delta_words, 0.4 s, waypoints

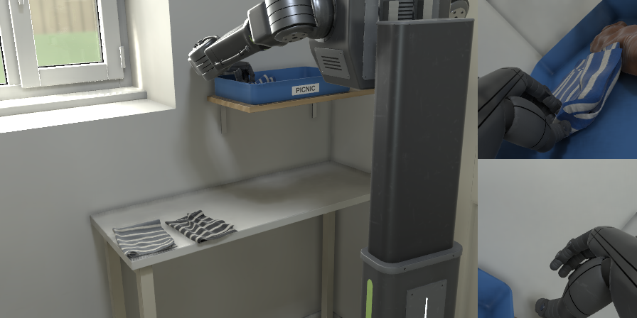R 294 117 1789, -20 74 64, -22 -67 71, 35, tips 12 16 104, 18 63 105, 3 63 105, -10 63 102, -23 65 92. L 25 259 1737, 34 91 25, -73 42 -53, 1, tips 14 -36 102, 17 -50 105, 4 -49 105, -11 -44 102, -24 -47 92. Base. Camera 1420, -1 29 96, 100 3 0

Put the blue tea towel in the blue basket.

R right 0 open 1t500500500i500501500r500500500l500499500 L right 0 open 4t499507502i500499500m500496501r500493500l500493500
